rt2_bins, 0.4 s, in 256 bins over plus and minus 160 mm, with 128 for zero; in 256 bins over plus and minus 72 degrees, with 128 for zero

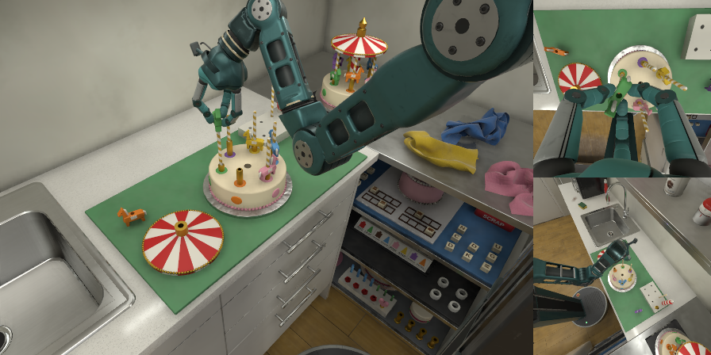R 532 -6 236, 15 4 -99, -47 -87 -11, 19, tips 0 -20 153, 15 9 152, -14 8 152. Base. Camera -10 409 654, 52 -54 -66, -71 -70 2

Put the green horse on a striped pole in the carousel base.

0 128 128 120 128 130 128 248 128 128 128 128 128 128 128 128 128 128 128 128
